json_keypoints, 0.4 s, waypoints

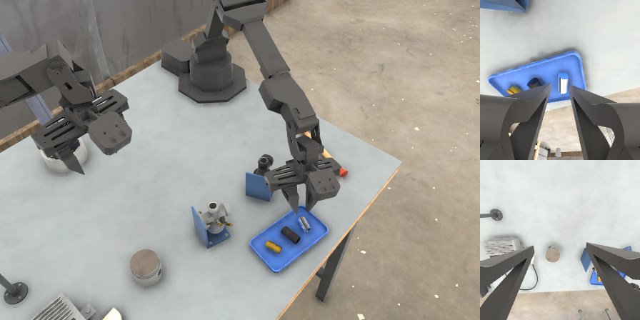R 286 -28 235, 0 -1 -100, 1 100 -1, 66. L 560 235 50, 26 -19 -95, 52 86 -3, 24. Camera 777 -199 748, -44 49 -75, 75 66 -1
{"right": {"points": [286.1, -27.3, 354.8, 286.1, -70.9, 235.1, 286.8, 15.1, 234.6]}, "left": {"points": [528.9, 257.3, 163.8, 570.8, 253.6, 49.4, 548.4, 216.3, 50.6]}}

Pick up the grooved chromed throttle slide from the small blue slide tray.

{"right": {"points": [286.0, -27.3, 354.8, 286.0, -71.0, 235.1, 286.8, 15.0, 234.6]}, "left": {"points": [538.3, 262.3, 137.1, 576.1, 257.6, 21.3, 555.5, 219.3, 24.3]}}
